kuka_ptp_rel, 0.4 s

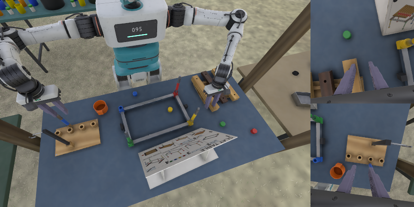R joints 113 78 -101 104 97 -100 23, 402 -429 234, 0 1 -100, 4 -100 -1, 38. L joints 98 70 -116 108 78 -63 45, 462 373 71, 20 1 -98, 8 -100 0, 40. Torso joints 387. Base. Camera 806 -91 854, -48 15 -86, 25 97 3

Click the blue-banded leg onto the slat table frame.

R: PTP_REL {A1 -0.85, A2 7.26, A3 0.66, A4 0.28, A5 -2.70, A6 -0.86, A7 -6.89}
